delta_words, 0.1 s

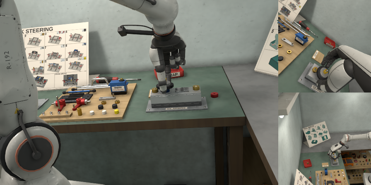R 47 317 946, 1 100 2, 13 -2 99, 57, tips 21 27 176, 34 105 178, 9 106 178, -14 59 85, -31 57 77. Base. Camera 400, -4 34 94, 99 11 0

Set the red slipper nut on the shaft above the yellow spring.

R up 12 away 1 tipaway 0 close 1t500500500i500500500m500500500r500497505l501499506 B500500500
